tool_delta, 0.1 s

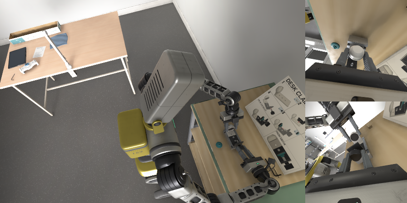R 360 1033 285, -34 23 91, 88 41 22, 31. L 331 1029 403, 10 91 -41, 97 0 24, 44. Base. Camera 1106, -10 86 51, 99 11 0

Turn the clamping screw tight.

R501501501510500539513 L500500500500500501490 B500500500
